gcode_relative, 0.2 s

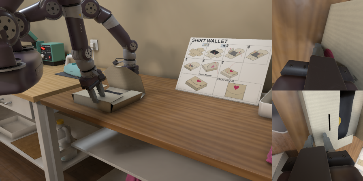R 361 97 52, 25 23 -94, 76 55 34, 37. L 547 261 24, -8 -5 -100, -82 -56 10, 0. Base. Camera 235 -951 397, 26 92 -29, 96 -29 -4

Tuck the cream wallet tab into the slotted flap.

T1 G91 G1 X0.0 Y0.0 Z0.0 A0.0 B0.0 C0.0 S36.2
T2 G91 G1 X-5.1 Y-3.9 Z11.1 A0.3 B-0.7 C-0.2 S0.0
